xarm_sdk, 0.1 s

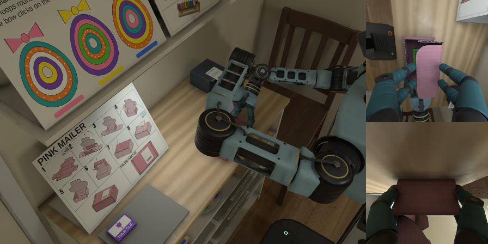R 463 -69 37, -2 81 -59, -100 -4 -1, 101, tips 20 -60 132, 19 57 133, -19 58 133, -19 -62 131. L 468 8 180, 16 1 -99, 99 5 16, 43, tips 18 31 131, 19 -28 131, -19 -28 131, -19 30 131. Base. Camera 46 809 1066, 41 -54 -73, -80 -60 -1
right.set_servo_cartesian([462.7, -68.9, 36.9, -179.2, 54.1, -87.3])
right.set_gripper_position(772)
right.move_thumb(19.7, -60.1, 132.5)
right.move_index(18.6, 57.5, 133.1)
right.move_middle(-18.6, 58.0, 132.8)
right.move_ring(-18.6, -62.1, 131.4)
left.set_servo_cartesian([468.1, 8.5, 180.0, 170.9, 0.0, 92.9])
left.set_gripper_position(328)
left.move_thumb(18.2, 30.8, 131.3)
left.move_index(18.6, -28.4, 130.9)
left.move_middle(-18.6, -28.4, 131.0)
left.move_ring(-18.6, 30.4, 131.5)
base.move(0.0, 0.0, 0.0)

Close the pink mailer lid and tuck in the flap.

right.set_servo_cartesian([463.1, -68.6, 34.3, -179.3, 54.5, -87.3])
right.set_gripper_position(661)
right.move_thumb(19.5, -22.6, 135.3)
right.move_index(17.6, 4.1, 130.1)
right.move_middle(-19.6, 21.6, 134.8)
right.move_ring(-19.6, -27.1, 135.4)
left.set_servo_cartesian([472.1, 8.8, 207.3, 172.3, -0.3, 92.9])
left.set_gripper_position(223)
left.move_thumb(18.2, 23.8, 130.3)
left.move_index(18.6, -17.4, 128.9)
left.move_middle(-18.6, -17.4, 129.0)
left.move_ring(-18.6, 19.4, 129.4)
base.move(-0.1, 0.0, 0.0)
